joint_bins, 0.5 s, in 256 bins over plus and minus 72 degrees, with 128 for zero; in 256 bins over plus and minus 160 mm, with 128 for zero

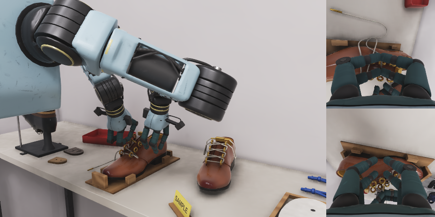R joints 54 47 -71 110 -113 72 50, 450 -105 103, 13 29 -95, -98 -13 -17, 11, tips 19 -14 131, 19 14 131, -19 14 131, -19 -13 131. L joints 101 -1 -124 105 67 -76 -58, 428 6 111, 48 22 -85, 85 10 51, 0, tips 19 5 108, 19 -5 109, -19 -5 109, -19 6 109. Torso joints 771. Base. Camera -231 -683 396, 77 61 -18, 62 -79 -2

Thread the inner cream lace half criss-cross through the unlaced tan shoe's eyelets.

127 126 127 128 126 128 129 1 128 133 128 128 125 128 128 125 128 128 131 128 124 123 129 118 132 126 126 1 128 128 128 128 128 128 128 128 128 128 128 128 128 128 128 128
